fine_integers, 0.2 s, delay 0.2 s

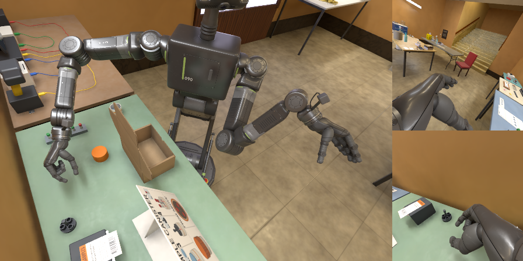R 541 -371 906, 33 63 -70, 90 -44 2, 15, tips 15 26 124, 15 67 125, 6 43 74, -10 40 66, -21 39 60. L 390 498 1185, 81 27 -51, 25 -96 -12, 96, tips 15 12 123, 21 -106 124, 4 -106 125, -13 -107 122, -28 -104 102. Base. Camera 817 65 1648, -66 -2 -76, -20 97 14
54082,-37144,90564,-21888,-13726,-9372,1460,1474,2568,12423,1525,6737,12544,624,4319,7380,-968,4040,6591,-2132,3926,5952,38979,49803,118475,-25439,-2346,-14099,9600,1502,1196,12309,2112,-10565,12424,396,-10618,12530,-1256,-10691,12154,-2815,-10437,10222,0,0,0

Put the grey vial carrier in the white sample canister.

63708,-36226,89128,-23305,-11019,-10720,1527,1455,2521,12429,1501,6791,12549,609,4329,7374,-961,4048,6551,-2149,3922,5933,39031,49800,118456,-25430,-2346,-14116,9600,1500,1194,12310,2112,-10562,12425,395,-10616,12531,-1258,-10692,12153,-2816,-10435,10223,2,5,1
